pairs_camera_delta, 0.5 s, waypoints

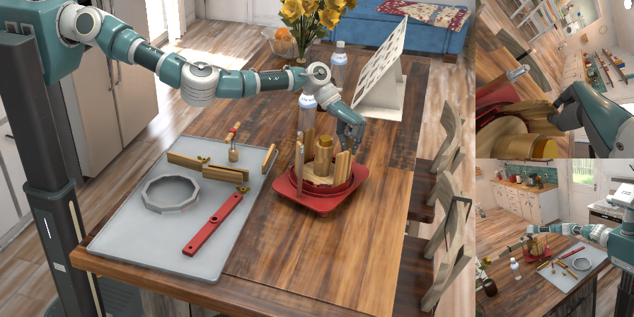R 313 -25 1357, -1 98 20, 93 8 -35, 0, tips 15 36 124, 17 55 126, 7 45 63, -11 42 56, -22 42 51. Base. Camera 904, -2 -83 -56

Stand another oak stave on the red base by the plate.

position x=+0 y=-14 z=-9 rotation rx=+0.1 ry=-0.2 rz=+0.0 grip=+4 thumb thumb_x=+0 thumb_y=-3 thumb_z=+0 index index_x=+0 index_y=+3 index_z=+0 middle middle_x=+0 middle_y=+0 middle_z=+0 ring ring_x=+0 ring_y=+0 ring_z=+0 little little_x=+1 little_y=-1 little_z=+1 | base forward=+0 left=+0 turn_left=+0.0
